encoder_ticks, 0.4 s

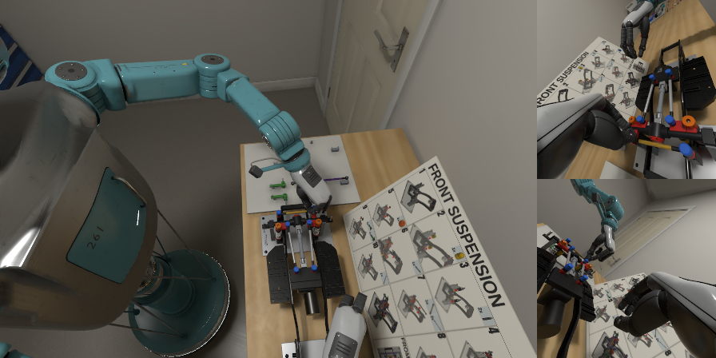R joints 49 19 -13 71 82 -68 -66, 630 -145 146, 35 45 -82, 29 79 55, 12, tips 15 33 124, 21 60 125, 4 60 125. L joints 78 34 -75 92 62 -56 21, 570 87 118, 3 -4 -100, -78 63 -5, 0, tips 17 -43 124, 17 -49 124, 7 -43 68. Torso joints 323. Base. Camera 507 -228 732, -7 55 -83, 100 4 -6
2609,2266,1903,2850,2983,1278,1292,12,15,33,124,21,60,125,4,60,125,2933,2436,1189,3100,2758,1407,2282,0,17,-43,124,17,-49,124,7,-43,68,323,0,0,2048

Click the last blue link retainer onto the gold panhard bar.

2613,2263,1902,2842,2983,1279,1289,12,15,33,124,22,60,125,4,60,125,2923,2435,1186,3085,2754,1418,2272,0,18,-66,113,21,-29,113,7,-45,64,322,0,0,2048
